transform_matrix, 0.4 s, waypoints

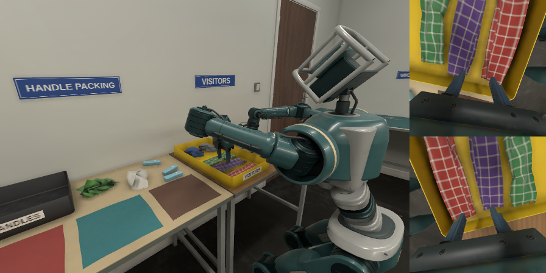R 466 -57 889, 8 14 -99, 100 -1 7, 55. L 462 138 886, 7 -15 -99, -100 1 -7, 55. Base. Camera -181 749 1287, 76 -58 -30, -61 -79 -2
right matrix: 0.002 0.997 0.076 0.466 0.990 -0.013 0.138 -0.057 0.138 0.075 -0.988 0.889; gripper: 0.055
left matrix: -0.017 -0.997 0.070 0.462 -0.989 0.006 -0.147 0.138 0.146 -0.072 -0.987 0.886; gripper: 0.055
base: 0.000 0.000 0.000

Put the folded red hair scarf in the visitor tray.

right matrix: 0.002 0.997 0.073 0.475 0.992 -0.011 0.124 -0.077 0.124 0.072 -0.990 0.949; gripper: 0.063
left matrix: -0.019 -0.998 0.061 0.466 -0.991 0.011 -0.131 0.160 0.130 -0.063 -0.989 0.946; gripper: 0.063
